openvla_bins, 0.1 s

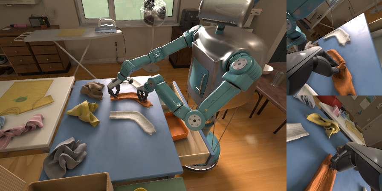R -191 2 1025, 0 78 63, -98 13 -16, 0, tips 14 40 125, 22 48 125, 5 50 125. L -3 23 1002, -2 77 64, 73 45 -52, 0, tips 15 -39 125, 22 -51 126, 4 -48 126. Base. Camera 785, 1 -78 -63

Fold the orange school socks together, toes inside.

128 128 128 128 128 128 0 128 128 128 128 128 128 128 128 128 128 128 127 128 128 128 1 128 129 128 128 128 128 128 128 128 128 128 128
